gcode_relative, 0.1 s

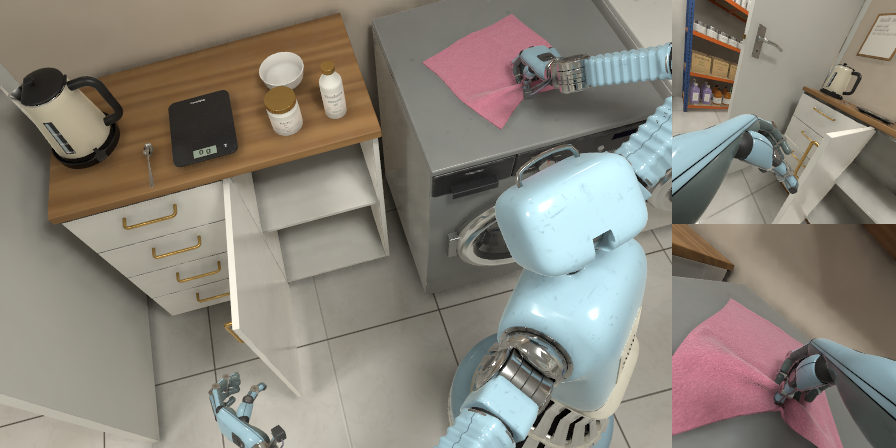R 377 -565 867, 0 -1 -100, 69 -72 1, 1, tips 15 76 126, 25 93 127, 7 94 127, -11 90 122, -27 93 106. L 574 417 804, 19 -84 -51, -97 -25 6, 45, tips 16 -59 127, 25 -120 127, 6 -120 127, -11 -121 122, -28 -123 106. Camera 150 448 1954, 35 -35 -87, -84 -52 -13

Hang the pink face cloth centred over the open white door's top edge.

T1 G91 G1 X2.0 Y-0.5 Z3.7 A-0.2 B-0.2 C0.0 S0.0
T2 G91 G1 X0.0 Y0.0 Z0.0 A0.0 B0.0 C0.0 S44.8
